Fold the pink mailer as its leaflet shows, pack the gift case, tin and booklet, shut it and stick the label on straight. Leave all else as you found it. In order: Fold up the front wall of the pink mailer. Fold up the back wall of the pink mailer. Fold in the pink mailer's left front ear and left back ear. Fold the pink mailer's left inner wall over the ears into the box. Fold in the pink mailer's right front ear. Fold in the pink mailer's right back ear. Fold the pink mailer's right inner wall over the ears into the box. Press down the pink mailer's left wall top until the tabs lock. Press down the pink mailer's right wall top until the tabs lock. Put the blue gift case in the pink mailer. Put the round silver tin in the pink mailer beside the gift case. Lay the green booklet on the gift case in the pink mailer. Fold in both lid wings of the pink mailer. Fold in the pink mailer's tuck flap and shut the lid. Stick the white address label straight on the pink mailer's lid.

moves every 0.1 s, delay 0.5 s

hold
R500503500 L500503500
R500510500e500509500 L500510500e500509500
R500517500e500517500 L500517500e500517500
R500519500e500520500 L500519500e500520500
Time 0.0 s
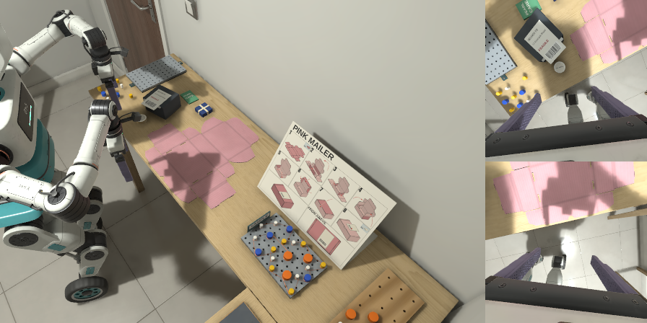C552 R394748444500600500531500405128e385690370 L371738521500600500531500405128e323689576

R500514500e500516500 L500514500e500516500
R500507500e500509500 L500507500e500509500
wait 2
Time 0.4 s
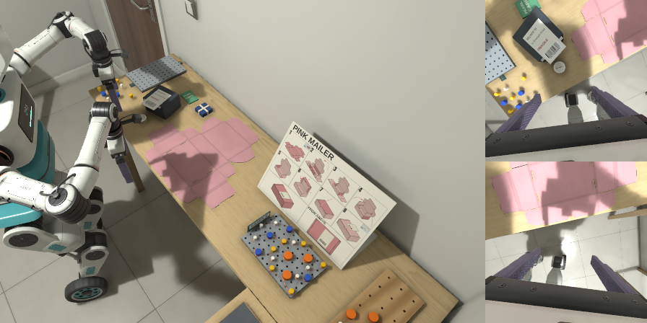C552 R394752444500600500531500405128e385694370 L370742521500600500531500405128e323693576

hold
hold
B500500499
B500500494
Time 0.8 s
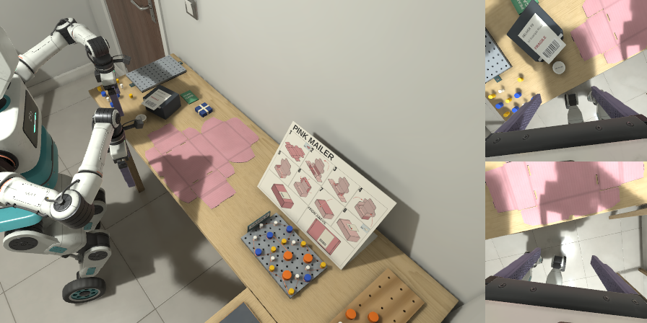C552 R394756444500600500531500405128e385699370 L371746521500600500531500405128e323697576

B500500485
B500500476
R500501499 B500500468
B500500461
R500500499 L501500499 B500500454
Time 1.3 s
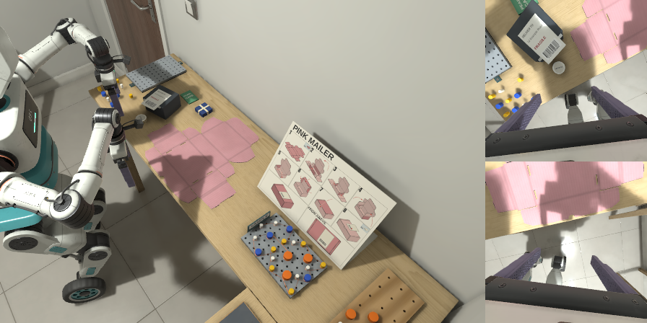C552 R394756443500600500530500405128e385699369 L371746520500600500530500405128e323697576

B500500447
B500500440
B500500434
R500500499 B500500430
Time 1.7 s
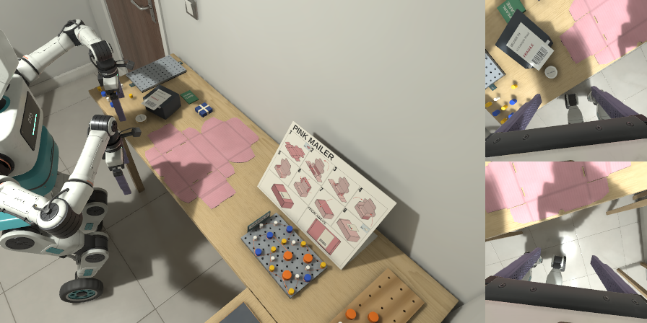C552 R392756434500600500522500403128e379699363 L376746513500600500523500403128e331697573

B500500427
B500500424
B500500421
B500500420
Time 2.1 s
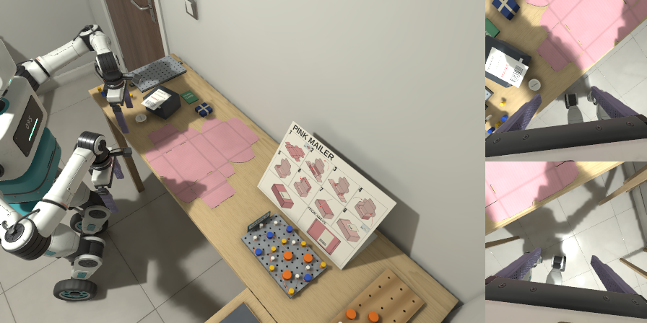C552 R388756416500600500505500400128e363699349 L385746496500600500506500400128e350697563

B500500420
B500500420
B500500422
B500500425
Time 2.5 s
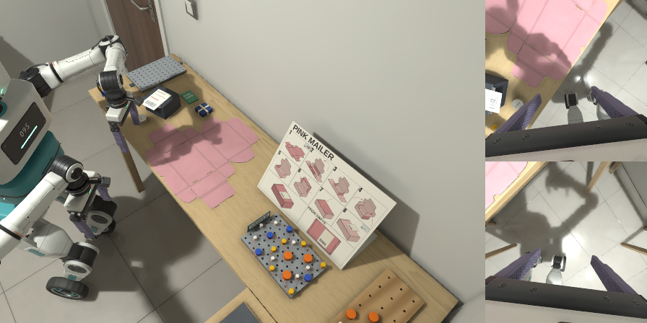C552 R376756393500600500482500402128e337699333 L393746472500600500483500402128e373697546

B500500428
B500500432
B500500438
B500500444
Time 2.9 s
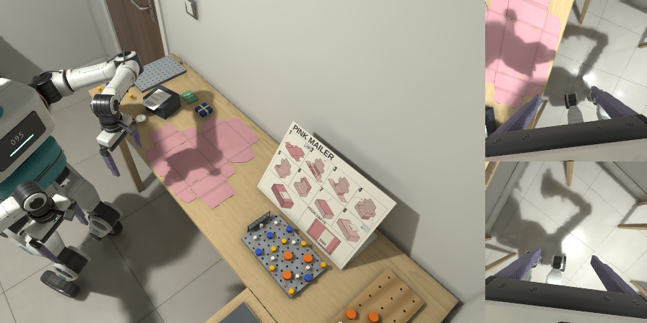C552 R358756372500600500458500409128e306699324 L394746444500600500459500409128e393697520

B500500450
B500500456
B500500464
R501500501 B500500472
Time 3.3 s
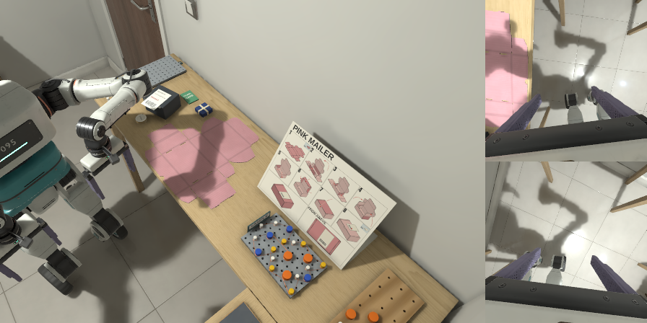C552 R337756356500600500438500422128e270699322 L388746418500600500438500421128e408697488

L500500501 B500500481
B500500489
L501500501 B502500496
B508500500
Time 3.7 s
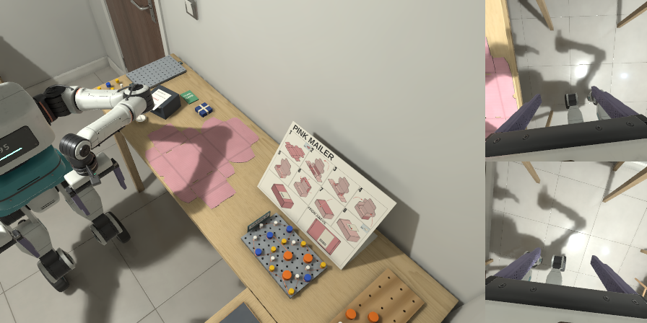C552 R324756350500600500428500430128e256699325 L383746405500600500429500430128e411697474

R501500500 B517500501
B528500500
B538500500
B546500500
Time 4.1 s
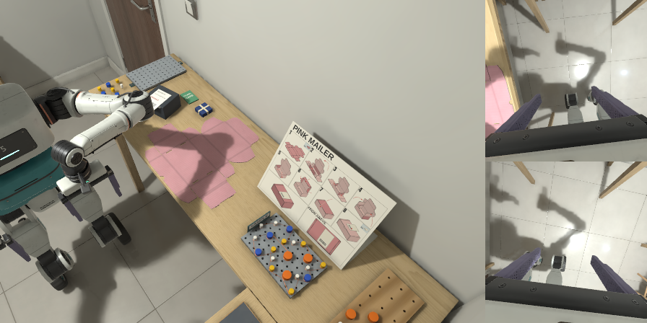C552 R319756349500600500425500434128e248699327 L381746400500600500425500434128e412697466

B553500500
B559500500
B563500500
B565500500
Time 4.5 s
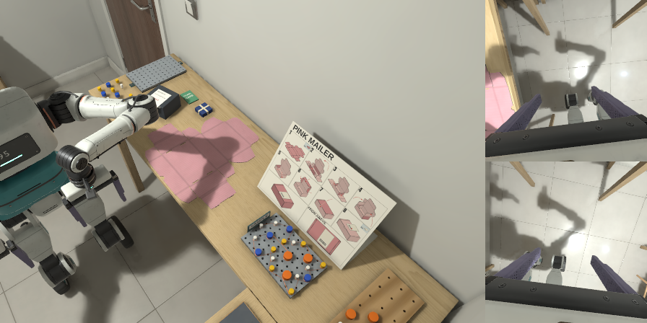C552 R325756342500600500425500434128e253699322 L387746394500600500425500434128e417697461

B566500501
B565500501
B562500500
B557500500
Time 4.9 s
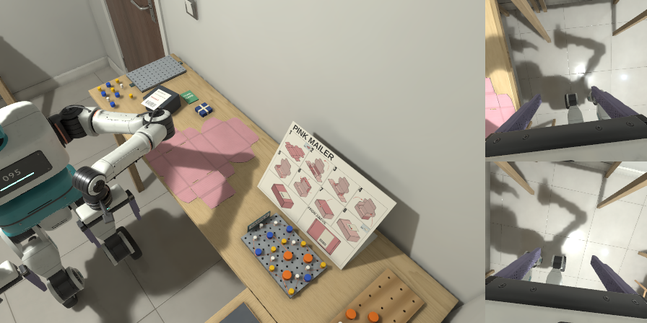C552 R341756323500600500425500434128e268699304 L403746375500600500425500434128e432697444

B552500500
B545500500
B536500500
B527500500
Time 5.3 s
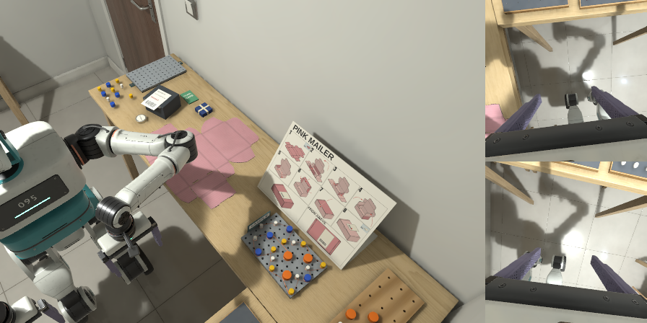C552 R361756301500600500425500434128e288699282 L423746353500600500425500433128e451697422

B517500500
B507500500
B501500503
B499500509
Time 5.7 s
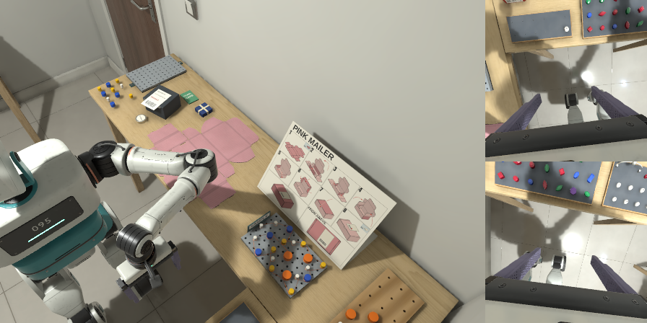C552 R377757283500600500425500434128e306699262 L439746335500600500425500433128e470697402

B500500516
B500500523
B500500529
L500500501 B501500535
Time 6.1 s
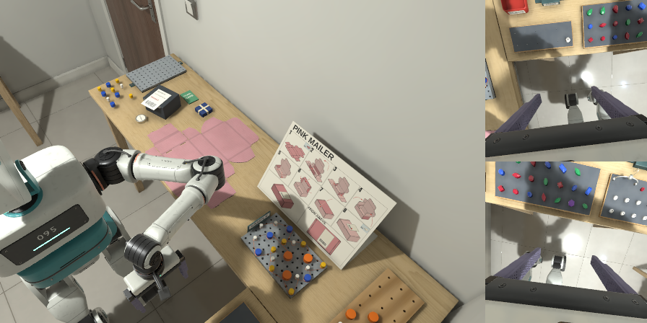C552 R380756280500600500425500434128e309699258 L442746333500600500426500433128e473697398

R501500500 B501500541
B500500548
B500500553
B500500558
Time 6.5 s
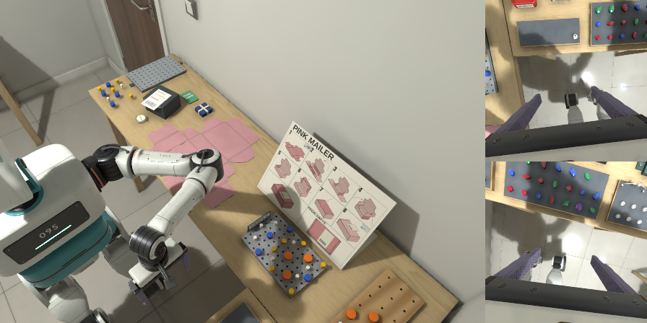C552 R386756283500600500429500430128e314699257 L444746338500600500429500429128e472697404

B500500562
L500500501 B500500566
R500500501 B500500570
B500500574
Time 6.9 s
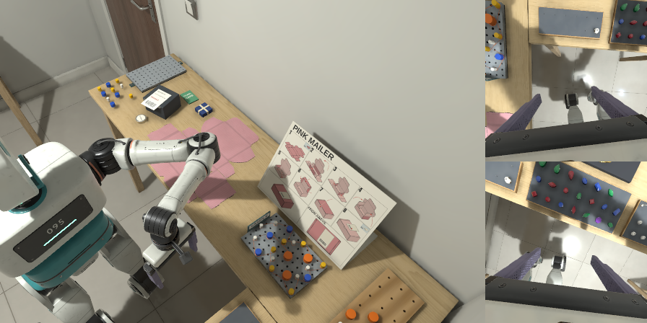C552 R400756289500600500439500421128e331699254 L450746352500600500440500420128e468697420

B500500577
B500500579
B500500580
B500500581
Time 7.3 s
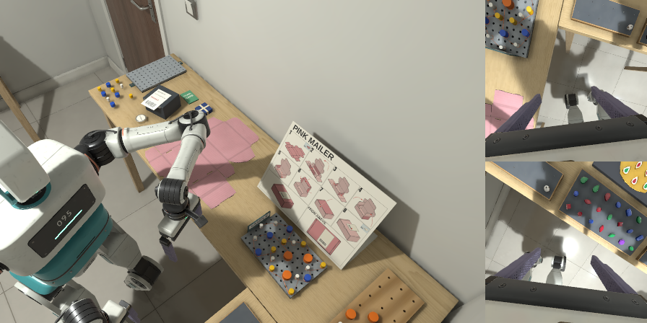C552 R417756302500600500456500410128e356699254 L454746374500600500456500410128e459697443

B500500582
B500500582
B500500582
B500500581
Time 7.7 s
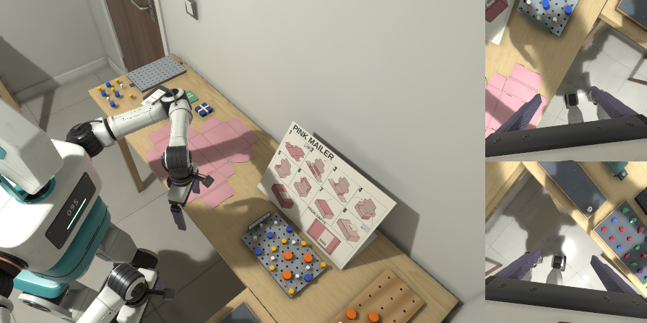C552 R437756325500600500482500402128e395699264 L453746404500600500482500402128e437697475

B500500579
B500500576
B500500573
B500500570
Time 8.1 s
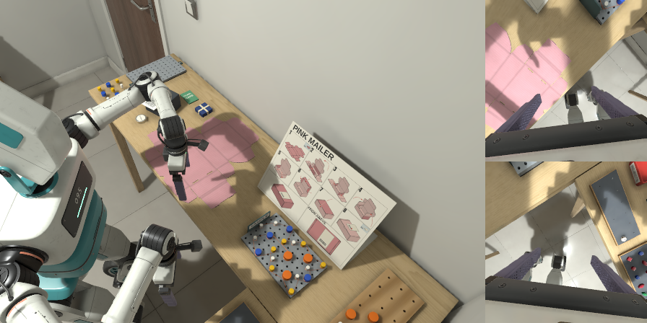C552 R448756347500600500504500400128e417699275 L446746427500600500505500400128e418697491

B500500567
B500500563
B500500558
B500500553
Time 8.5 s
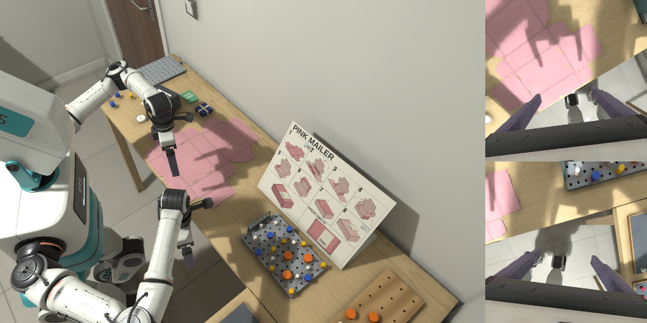C552 R454756373500600500528500404128e441699297 L433746451500600500529500404128e389697506

B500500547
L501500500 B500500541
B500500535
R500500499 B500500529
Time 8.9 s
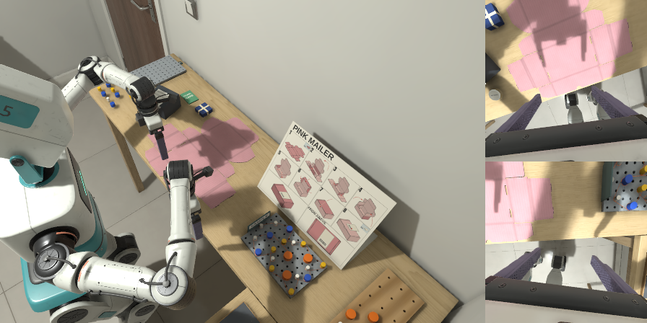C552 R454756395500600500547500412128e458699319 L417746467500600500548500412128e363697512

B500500523
L500500499 B500500516
R501500499 L501500499 B500500509
hold
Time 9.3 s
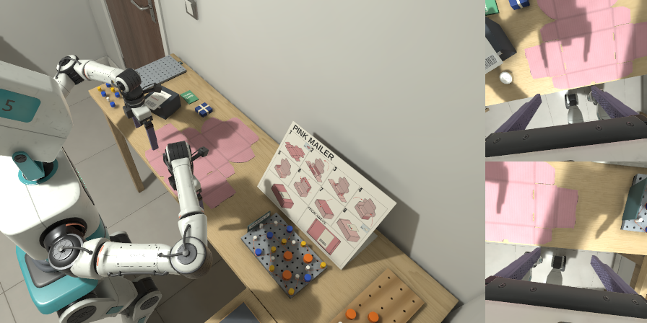C552 R451756412500600500560500420128e467699340 L404746477500600500560500420128e341697513

hold
hold
hold
R502500501500503500500 L501501499500497499500
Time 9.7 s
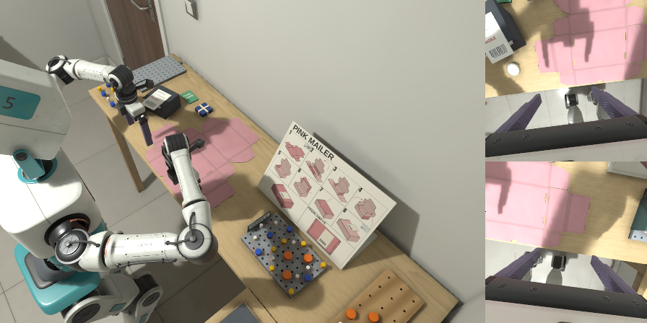C552 R450756417500600500564500423128e469699345 L399746480500600500564500424128e334697513

R504500502500507500500 L501501497501494499495
R506501503500510500500 L501502495502490498500
R507501503500512500500 L502503493502487497492
R508501503500514500500 L503503493502486496500
R508501504500514500500 L503503494502486496496
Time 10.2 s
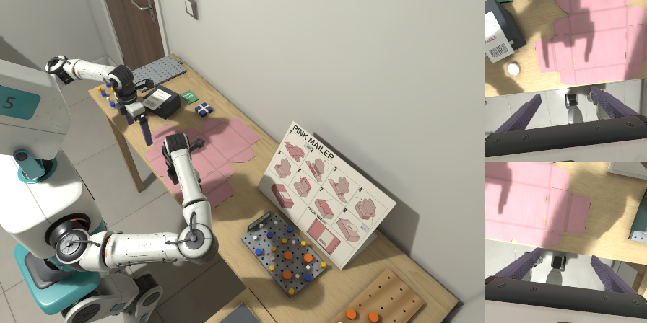C552 R450756417500600500564500423128e470699346 L399746480500600500565500424128e334697513

R508501504500514500500 L502503493501486497500
R508500504500514500500 L502503493501487497497
R509500504500514500500 L503503494501487496500
R509501504500514499500 L503503493501486496497
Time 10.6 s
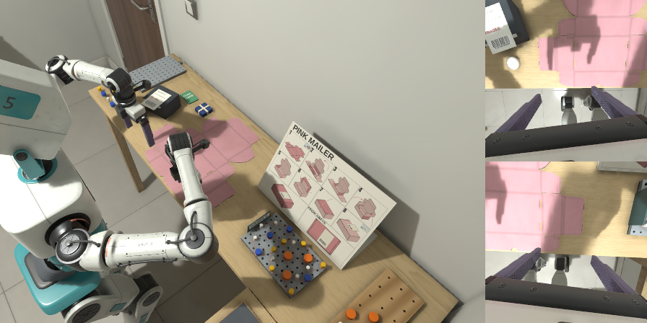C552 R452757418500600500553500415128e470699346 L400747478503600503575499434120e334697513

R508501504500514499500 L502503493501486496500
R508501503500513500500 L502502494501487495496
R508501503500513500500 L503502494501487495500
R508501504501514500500 L503503493501486496497
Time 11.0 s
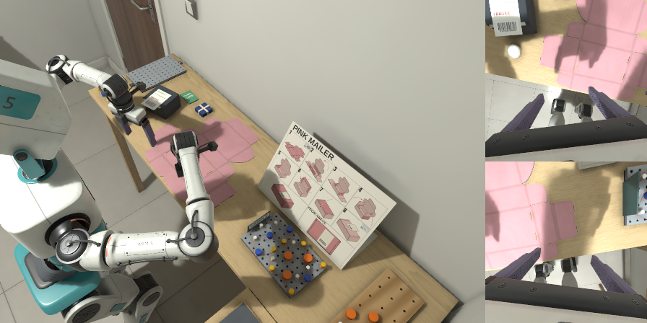C552 R456757420500600500532500405128e470699347 L401748475508600506587496451113e335697513

R508501504501514500500 L502503493500486496500
R509500503500514500500 L502503494500487495497
R508500504500514500500e499496503 L503503494500487495500e502495499
R508501504500514500500 L503503493500487495496e504495498
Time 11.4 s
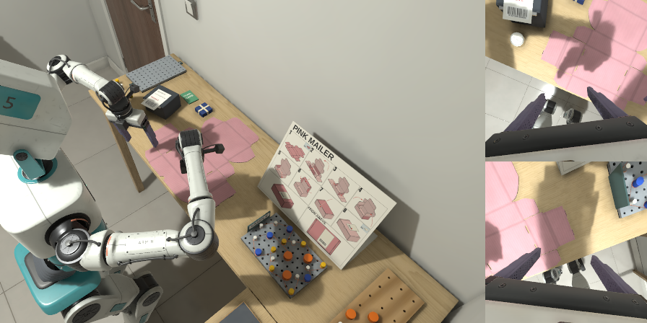C552 R460757422500600499509499400128e470699348 L402750472514598511596490473106e337696512

R508501504500514500500 L502502493500487495500
R508501504500514500500 L502503493499487495497
R508501504500514500500 L503503494499486494500
R509501503500514499500 L502503493499486494496
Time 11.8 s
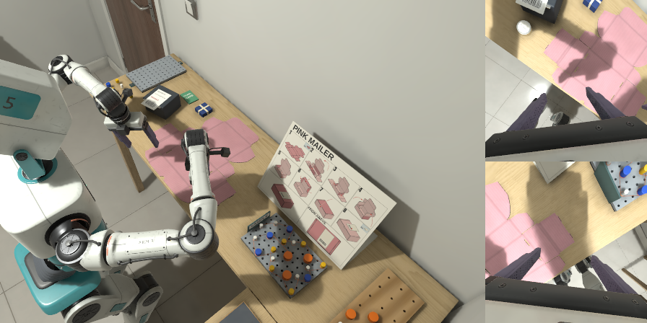C552 R463758423500600500490500401128e470699349 L403751469517597514598484491100e338696511

R510500504500515499500 L502503494499485493500
R510500505500516500500 L502502494499484493495
R510500505500517500500 L502502494498484493500
R510501504500518500500 L502502494498484492497
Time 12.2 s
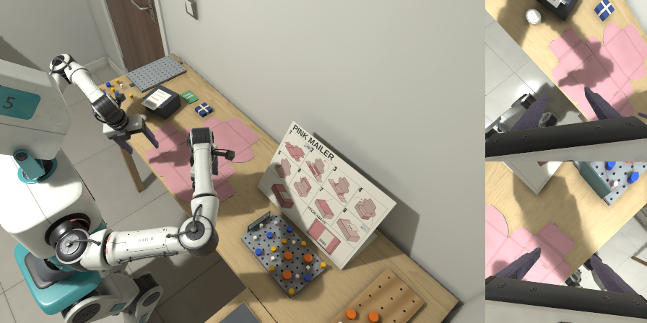C552 R467758425500600500466500406128e469698351 L405752466522596518596475514093e341694510

R510501504501517500500 L502502494498485492500
R509501504501514500500 L503503494498488493500
R507501503500510499500 L503505492499491496500
R504504502500507499500 L504508491499494498500
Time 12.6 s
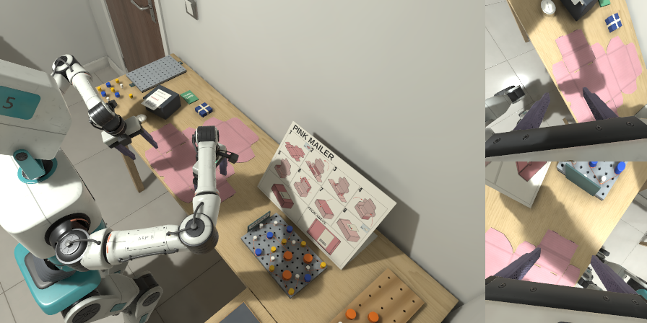C552 R471758427500600500447500415128e469698352 L405753464527594522588467534084e343694509

R502517501500504500500 L508520489
R501530500 L510531487
R500529500 L509528489
R500520500 L506519493
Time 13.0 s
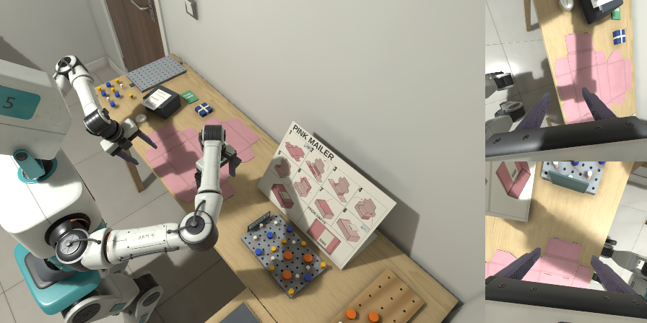C552 R475759428499600500427500432128e469699354 L406754461532591526574459553081e346694508

R499510500 L503509496
hold
hold
hold
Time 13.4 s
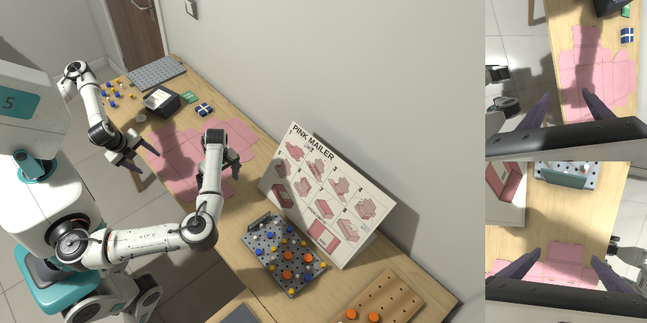C552 R477768429500600500422500437128e470703354 L410765455532591527570458558081e356700504

R500515499
R500529498500501500490
R500522498e500505498
Re500499499 Le499498501
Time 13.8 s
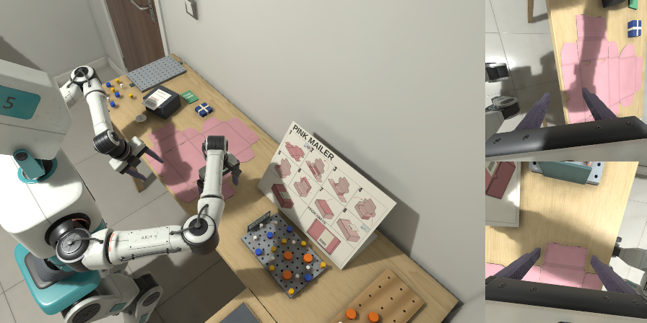C552 R477771429500600500423500437128e470704354 L411768454532591527570458557081e357701503

hold
R498504498
R488503490 L500502500500500500500
R477502481500500500509
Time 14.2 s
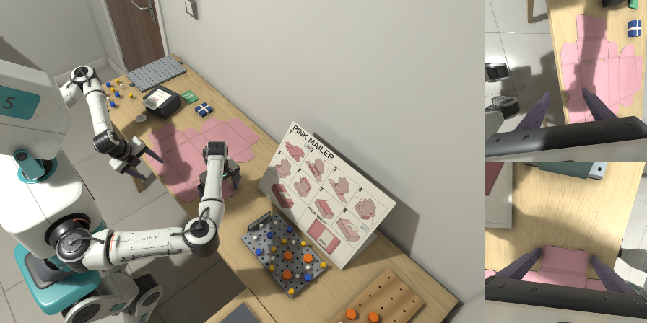C552 R476778428500600500422500437127e470707354 L411768454532591527570458557081e357701504

R482502484
R493502493
hold
hold
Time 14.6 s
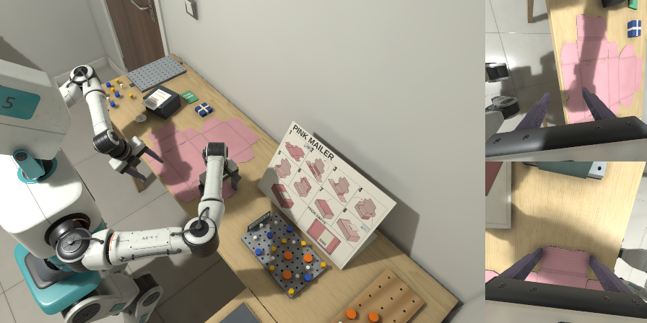C552 R476778428500600500422500437119e470706354 L411768454532591527570458557081e357701504

hold
R500501500
R500492500
R499482502501500501470
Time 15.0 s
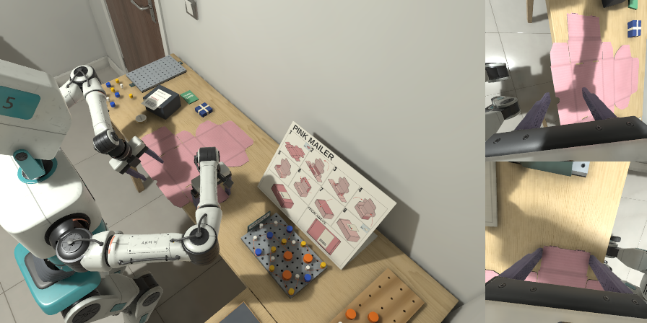C552 R470778423500600500422500437124e470706348 L411768454533591527570458557081e357701504

R493479513504500503500
R486483524508500506460
R480489532511500509460
R477493537513500511460
